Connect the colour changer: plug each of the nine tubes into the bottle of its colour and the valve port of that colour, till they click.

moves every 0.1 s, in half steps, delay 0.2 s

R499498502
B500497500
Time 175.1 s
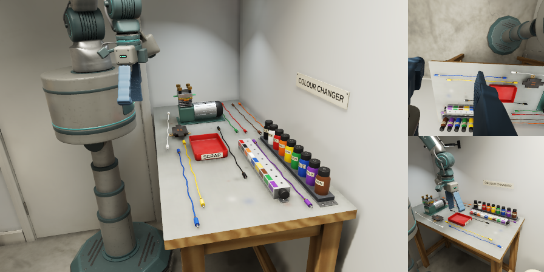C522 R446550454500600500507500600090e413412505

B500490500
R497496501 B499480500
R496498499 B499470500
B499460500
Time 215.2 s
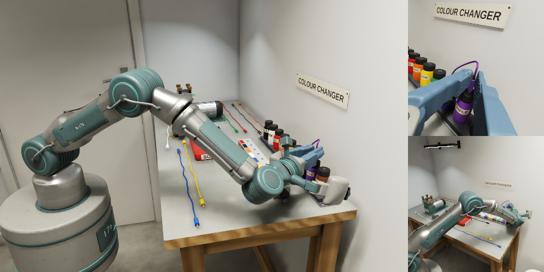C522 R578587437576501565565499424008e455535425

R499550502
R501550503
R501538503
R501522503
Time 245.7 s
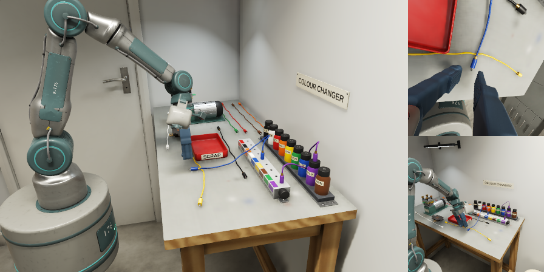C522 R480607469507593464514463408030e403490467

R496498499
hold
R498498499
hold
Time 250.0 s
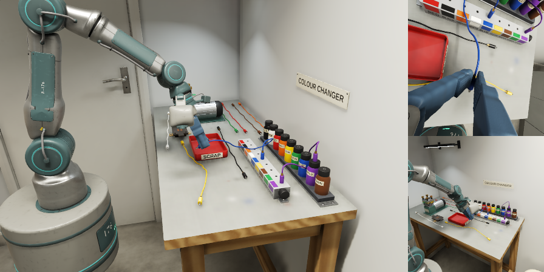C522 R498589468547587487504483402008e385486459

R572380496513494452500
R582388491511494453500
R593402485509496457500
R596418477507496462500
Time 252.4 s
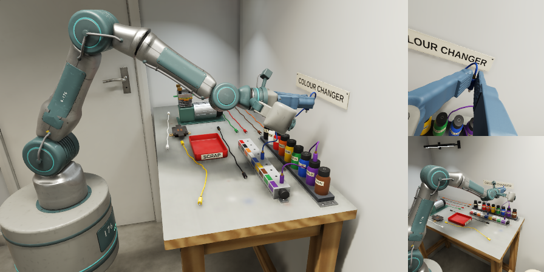C522 R574557449599512512512496401008e428501451

R508584503
R508554503
R501520503
hold
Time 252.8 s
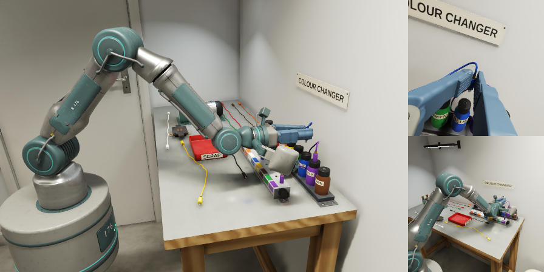C522 R575579448598502518518499402008e442512447

hold
hold
hold
hold
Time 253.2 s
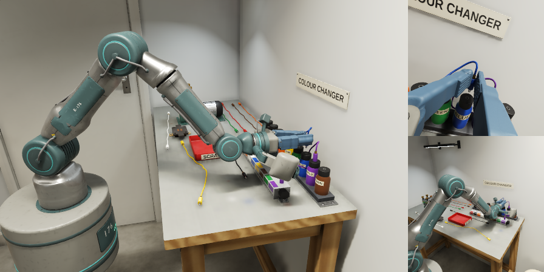C522 R575582448598502518518499402008e444514447

hold
R499496502
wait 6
R498508499
R498518499
R498520499
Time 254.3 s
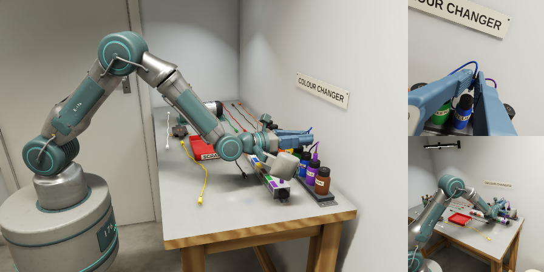C522 R575582448598502518518499402008e444514447

R498514499
R498508499
R498508499
R497510501
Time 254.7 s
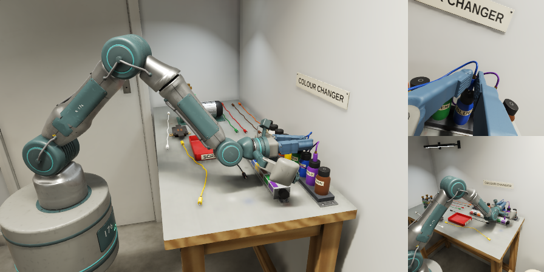C522 R575586448598502518518499402008e446516446

R497514501
R497518501
R499522502
R499524502
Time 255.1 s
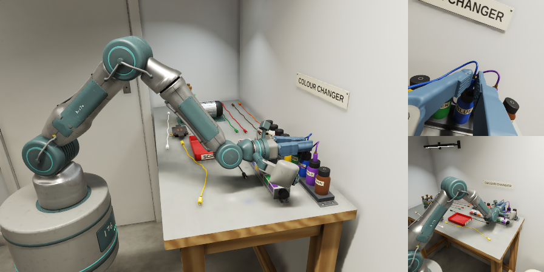C522 R575587448598501518518499402008e447517446

hold
hold
R497528501
R497536501
R497544501
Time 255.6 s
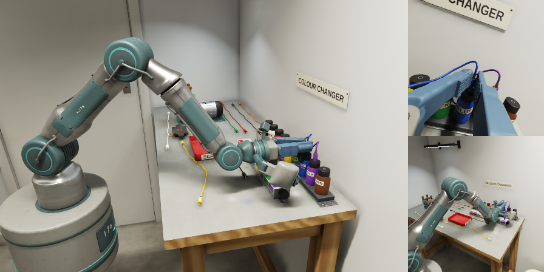C522 R575588448598500518518499402008e448518446

R499550502
R499550502
R499538502
R499520502
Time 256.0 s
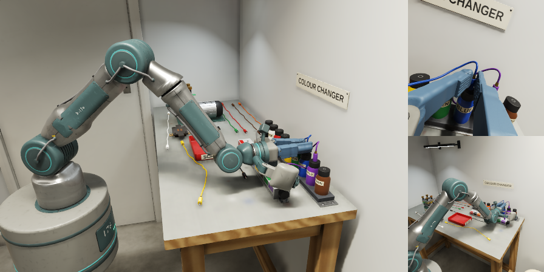C522 R575589448598498518518500402008e450520446

R499502502
R499496502
R497492501
R497490501
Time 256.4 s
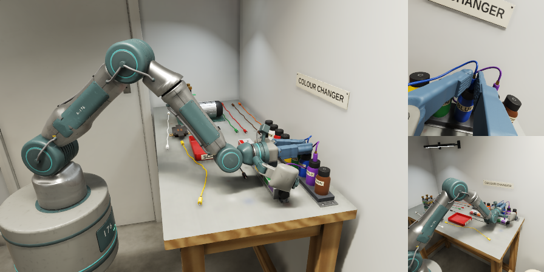C522 R575589448598501518518500402008e448519446

hold
hold
R496496501
hold
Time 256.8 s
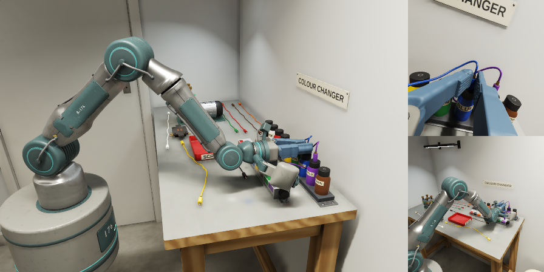C522 R575589448598503518518499402008e447517446

hold
hold
R496496501500500500510
R496496501500500500507
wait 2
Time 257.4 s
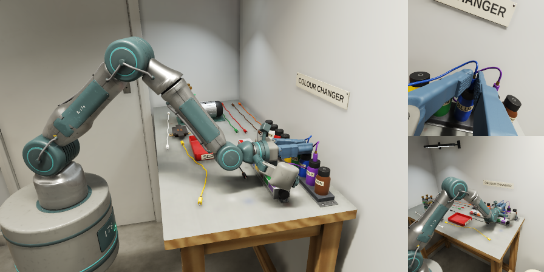C522 R575589448598502518518499402008e447517446

hold
hold
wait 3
R480492497498500512500
R458486491495500526500
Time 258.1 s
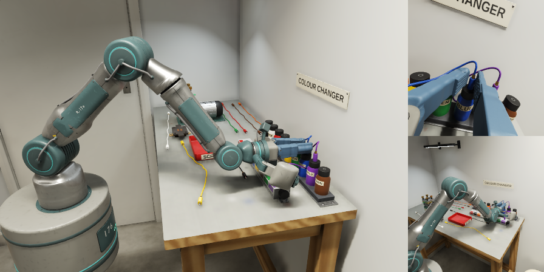C522 R575589448598502518518499402015e447517446

R419476483492500540500
R392476480491500548500
R384468479490500550500
R392466480490498545515
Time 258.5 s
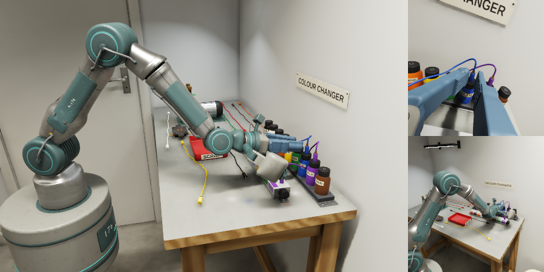C522 R564586446596523517518499402015e437508446

R411468481478490532500
R427476484467478520500
R427494484458470515500
R414508479454468515500
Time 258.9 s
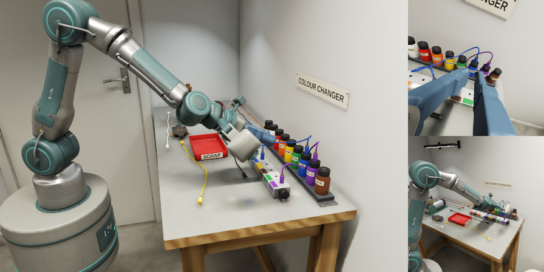C522 R543580442586549516523492403015e414494448

R397522473453468517500
R388534470454468522500
R384548468455470524500
R384556467456470527500
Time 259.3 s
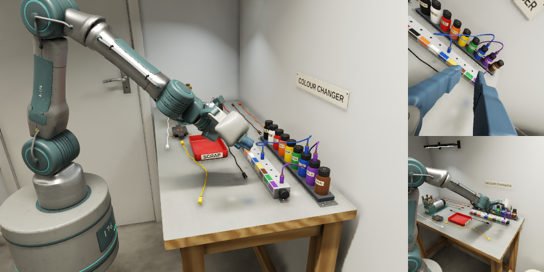C522 R525582437576563517546467417030e401489449

R391562467457468529500
R403564469459466530500
R420562473459466530500
R436558477460464528500
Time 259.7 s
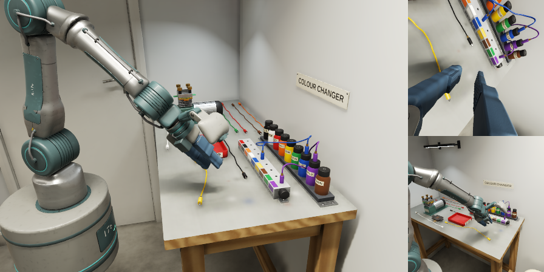C522 R502594430559580509569456442030e392487450

R456550482463462525500
R472542488467464522500
R488530493475474516500
R497520497486486510500
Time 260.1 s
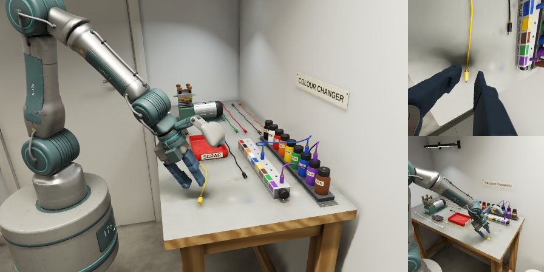C522 R491605426543590500587458475030e392487450

R499510497494494504500
hold
hold
hold
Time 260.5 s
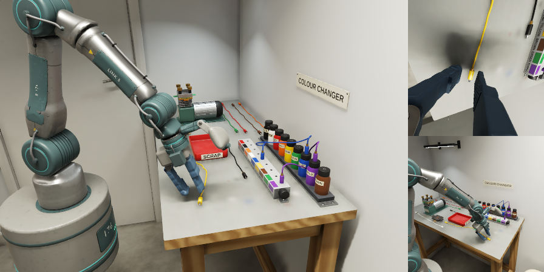C522 R491609425537593495592462488030e397488450

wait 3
R505510504500494500481
R511524506500488500500
R513530505
R510528502
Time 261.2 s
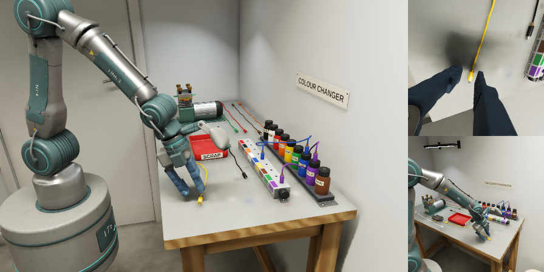C522 R492612426537593496592463491011e399489449

R506522502
R500516500
R497512501
R497510501501500498489
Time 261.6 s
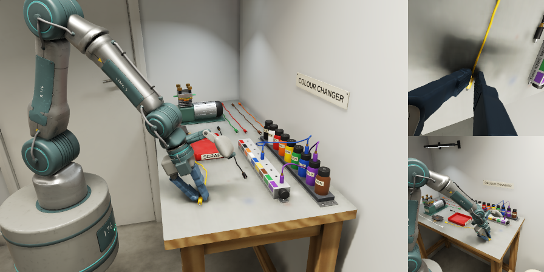C522 R494617426537593497592463492011e404490448

R499508502
R499510502
R499512502
hold
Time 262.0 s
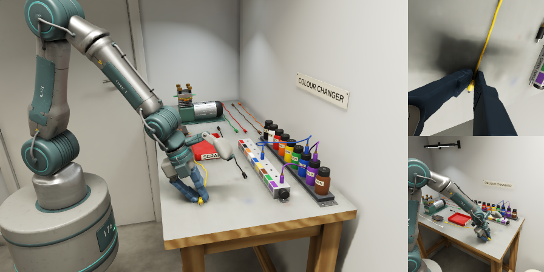C522 R493618426538592497592461492008e405491447

hold
hold
R497484501
R498452499504500501500
R499406497519504494500
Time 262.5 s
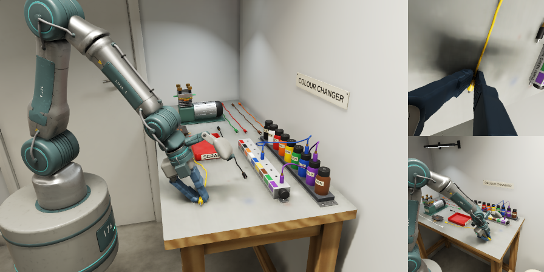C522 R493618426539592497592461493008e405491447

R496376499536510488500
R499358497544512484500
R501356498543510486500
R501358496539508486500
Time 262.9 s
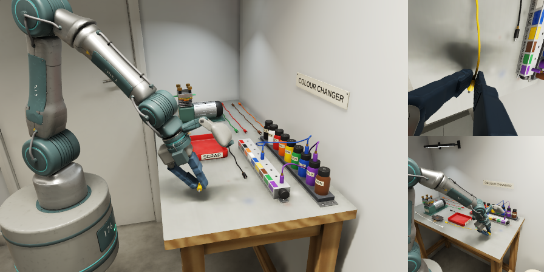C522 R493602425542591507590460484008e394488449

R500358494536508488500
R498358493534508489500
R498358493534508489500
R506360496531508490500
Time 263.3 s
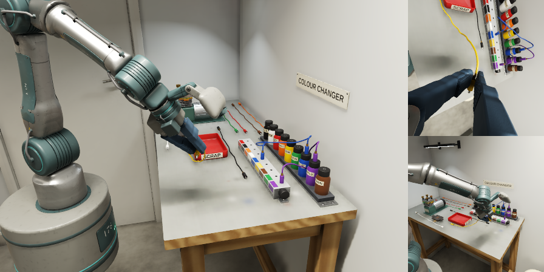C522 R493573424551581528584458467008e384486451

R515364501529508489500
R532388516527506491500
R550422531527506491500
R572480547526506492500
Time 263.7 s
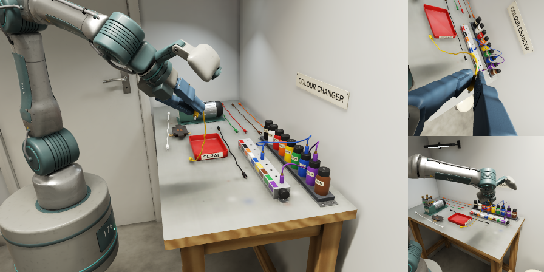C522 R495545423559570541579461453008e380486451

R583530558527508491500
R586568563529508489500
R578586560531508490500
R572596558531510490500
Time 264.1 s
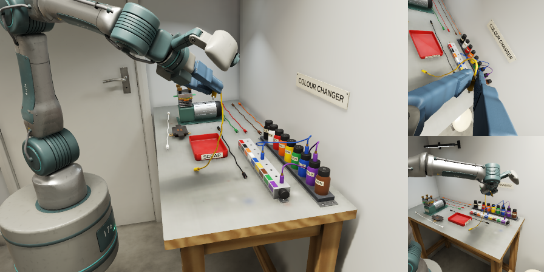C522 R508538432564558550575466443008e387486448

R571600556532510488500
R569602555534510489500
R568604552536510490500
R566604552538512488500
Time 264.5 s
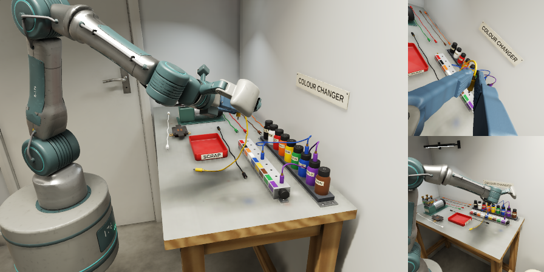C522 R527559445572538558568475431008e406492442

R563604550541512487500
R558606546539512486500
R551602540532510488500
R534580529520506492500
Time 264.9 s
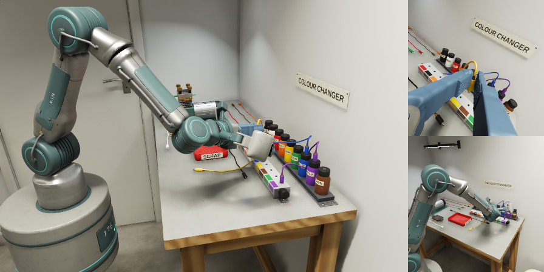C522 R539578454578518560562488422008e424500439

R517554517
R504526508
hold
hold
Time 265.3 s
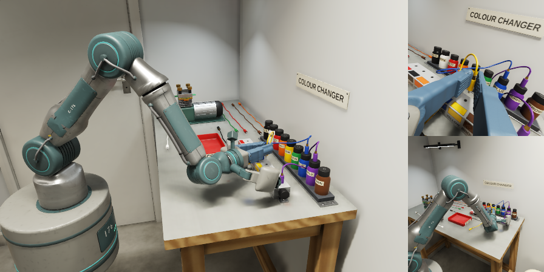C522 R547595460582504558558497418008e442514437

hold
R499498502
hold
hold
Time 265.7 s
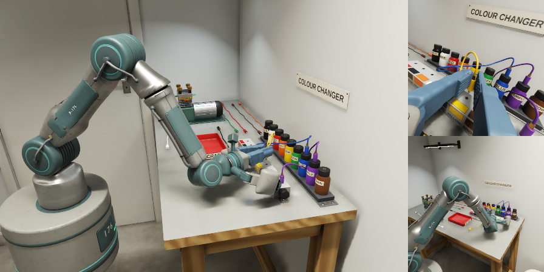C522 R548596460582504558558497418008e443515437

hold
R497506501
R499514502
R499516502
R499510502
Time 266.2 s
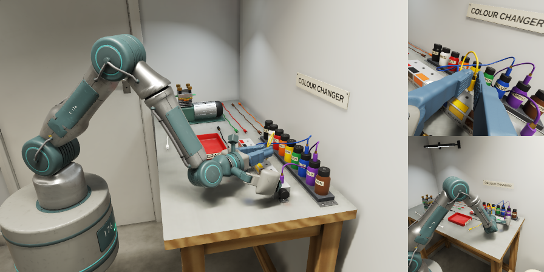C522 R548597460582504558558497418008e443515437

R497508501
R497510501
R497512501
R499512502
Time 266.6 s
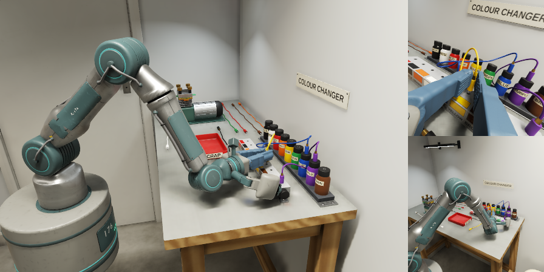C522 R548600460582504558558497418008e445517437

R499516502
R499520502
hold
hold
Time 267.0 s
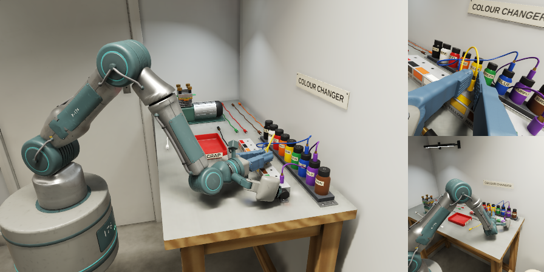C522 R548601460582503558558497419008e447519437

hold
R497522501
R497530501
R499536502
R499540502
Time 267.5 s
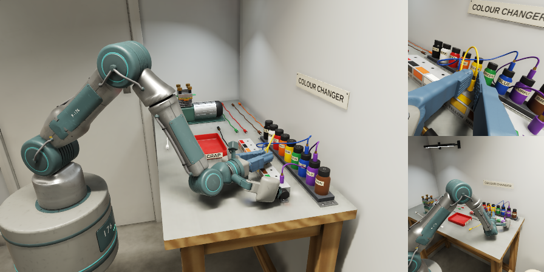C522 R548601460581502558558497419008e447519436

hold
R499530502
R499516502
R499502502
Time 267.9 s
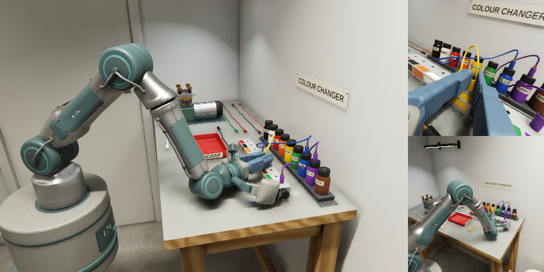C522 R548603460581501558558497419008e449521436

R499494502
R497490501
hold
hold
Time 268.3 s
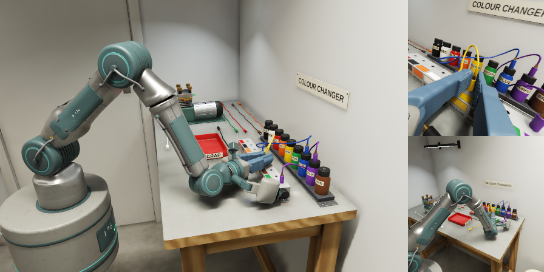C522 R548603460581504558558498419008e447519436

R496496501
hold
hold
hold
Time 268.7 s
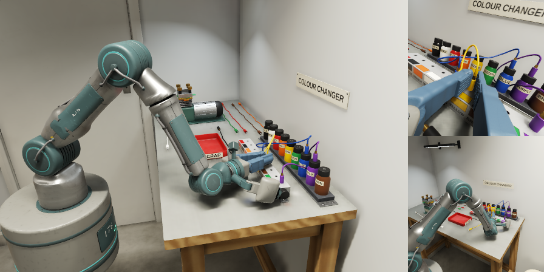C522 R548603460582504558558497418008e447519436

R496496501500500500510
R496496501500500500507
hold
hold
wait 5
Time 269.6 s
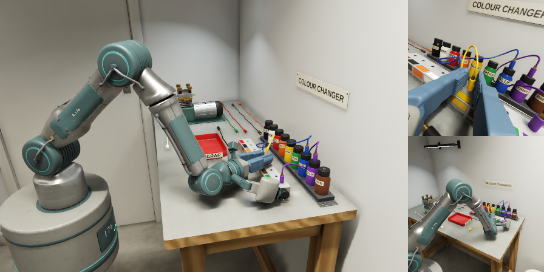C522 R548602460582504557558497418015e447519436

hold
R481492489495500509500
R465486474489502517515
R454478468485510522500
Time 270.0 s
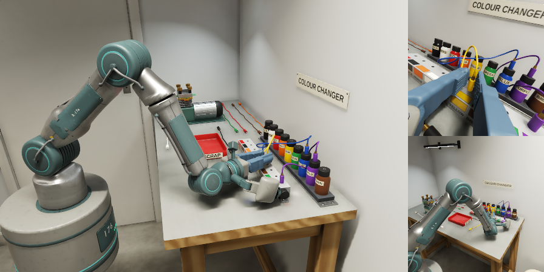C522 R548602460582504558558497418015e447519436

R455480477484518526500
R455484488482528532500
R453490496481534536500
R445494505481538540500
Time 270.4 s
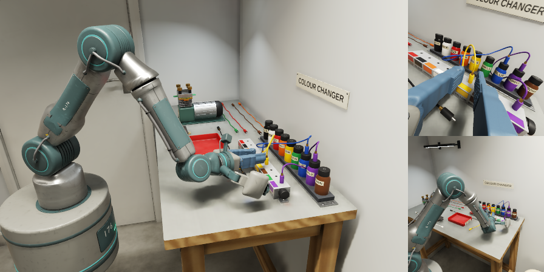C522 R540599454583521551552498415030e434507438

R436496513481536542500
R425498524478530543500
R417502529474524544500
R413506534469518544500
